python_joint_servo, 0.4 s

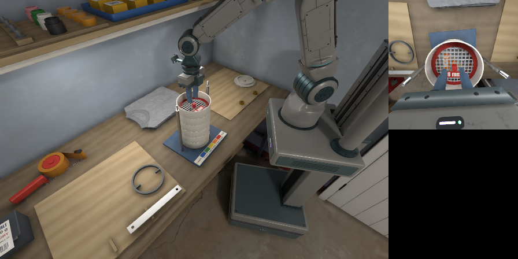R joints -21 21 -16 108 7 52 26, 520 62 276, -1 0 -100, -42 -91 0, 30. Torso joints 595. Base. Camera 368 668 736, 17 -67 -73, -98 -21 -3
arm.servo_j([-0.359, 0.368, -0.277, 1.888, 0.130, 0.908, 0.455])
arm.gripper.move(0.030)
torso.move(0.595)
base.move(0.000, 0.000, 0.000)

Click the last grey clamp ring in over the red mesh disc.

arm.servo_j([-0.389, 0.487, -0.258, 1.591, 0.140, 1.085, 0.539])
arm.gripper.move(0.048)
